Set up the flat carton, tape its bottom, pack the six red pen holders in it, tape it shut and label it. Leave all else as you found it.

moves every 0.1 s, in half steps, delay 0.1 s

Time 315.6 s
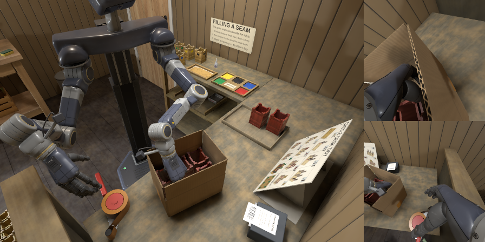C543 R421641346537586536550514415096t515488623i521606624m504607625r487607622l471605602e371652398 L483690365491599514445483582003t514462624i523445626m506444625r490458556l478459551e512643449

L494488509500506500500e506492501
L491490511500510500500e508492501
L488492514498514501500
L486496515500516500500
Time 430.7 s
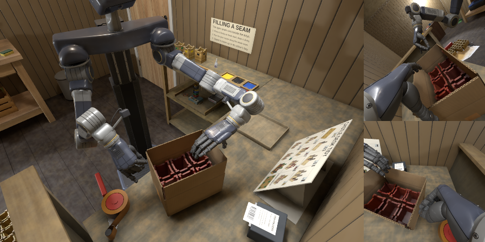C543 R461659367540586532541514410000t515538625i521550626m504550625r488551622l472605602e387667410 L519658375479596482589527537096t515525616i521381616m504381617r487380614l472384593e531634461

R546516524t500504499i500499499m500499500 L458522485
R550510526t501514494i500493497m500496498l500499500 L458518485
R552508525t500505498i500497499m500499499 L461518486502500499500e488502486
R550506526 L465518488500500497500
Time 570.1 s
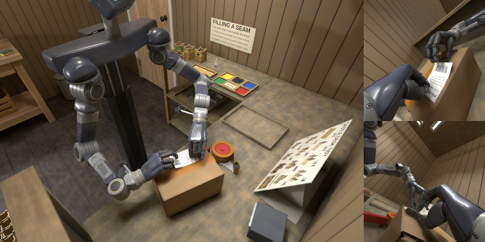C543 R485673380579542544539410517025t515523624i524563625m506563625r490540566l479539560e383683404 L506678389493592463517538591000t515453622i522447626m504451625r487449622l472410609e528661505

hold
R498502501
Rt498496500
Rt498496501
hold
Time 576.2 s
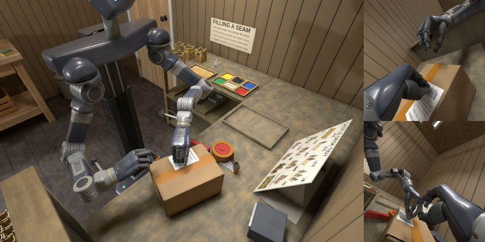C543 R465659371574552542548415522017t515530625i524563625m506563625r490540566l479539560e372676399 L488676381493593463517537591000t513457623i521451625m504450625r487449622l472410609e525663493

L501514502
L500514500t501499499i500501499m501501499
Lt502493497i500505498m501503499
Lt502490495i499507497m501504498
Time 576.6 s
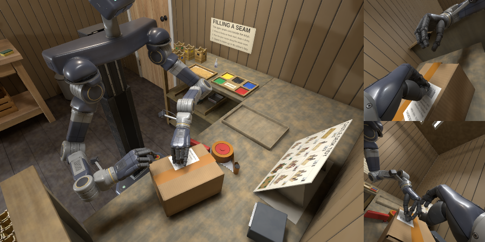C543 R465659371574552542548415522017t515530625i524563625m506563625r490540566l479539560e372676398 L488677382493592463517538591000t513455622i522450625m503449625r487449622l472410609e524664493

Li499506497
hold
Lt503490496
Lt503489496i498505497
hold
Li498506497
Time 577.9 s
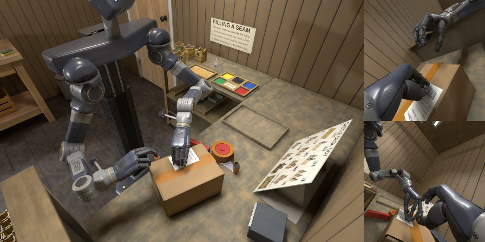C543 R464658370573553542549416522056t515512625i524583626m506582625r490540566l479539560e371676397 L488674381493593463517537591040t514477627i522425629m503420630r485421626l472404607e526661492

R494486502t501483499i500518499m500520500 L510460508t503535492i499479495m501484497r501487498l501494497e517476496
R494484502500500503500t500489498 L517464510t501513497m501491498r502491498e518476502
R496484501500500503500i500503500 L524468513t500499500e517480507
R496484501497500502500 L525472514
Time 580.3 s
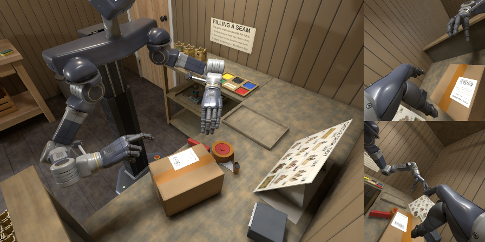C543 R458640368565566538560425527096t515488623i524604625m506606625r490540566l479539560e364663385 L520638395493593463517537591096t515512623i521398625m504394625r488393622l472396602e539641502

R497492502 L512488506
R498496501 L505494504
hold
hold
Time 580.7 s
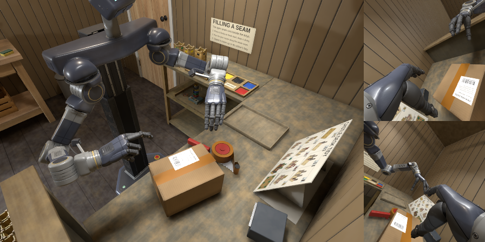C543 R458639368565566538561425527096t515488623i524604625m506606625r490540566l479539560e364663385 L522636396493593463517537591096t515512623i521398625m504394625r488393622l472396602e540641502

hold
hold
hold
hold
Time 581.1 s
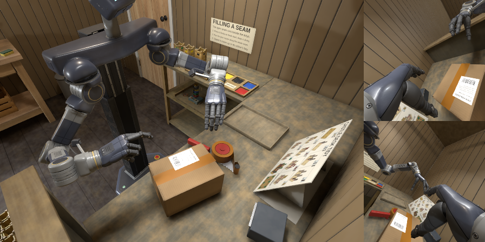C543 R458639368565566538561425527096t515488623i524604625m506606625r490540566l479539560e364663385 L522636396493593463517537591096t515512623i521398625m504394625r488393622l472396602e540641502

hold
hold
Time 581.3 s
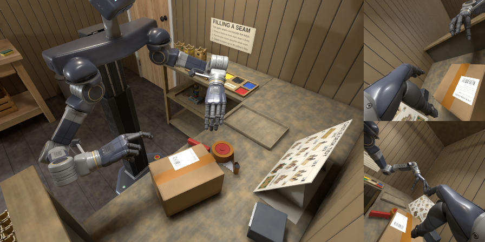C543 R458639368565566538561425527096t515488623i524604625m506606625r490540566l479539560e364663385 L522636396493593463517537591096t515512623i521398625m504394625r488393622l472396602e540641502

hold
hold
hold
hold
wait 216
done
